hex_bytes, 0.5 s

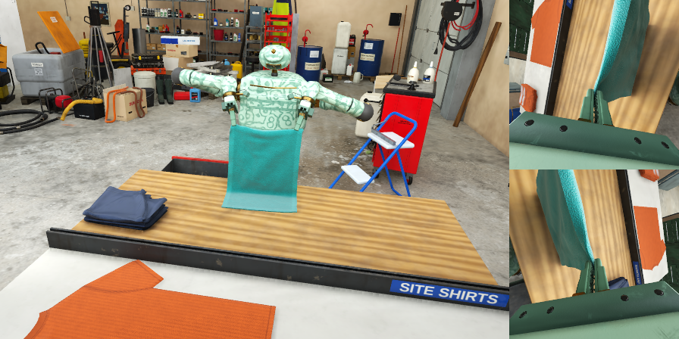R -80 516 1704, 17 78 -60, -13 -59 -80, 4. L 215 515 1659, -34 77 -53, 11 60 79, 4. Base. Camera 1697, 1 40 92, 100 -3 0

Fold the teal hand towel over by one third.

7FC76181781B7FE806F847F88A58167D28007EEFA6800800800
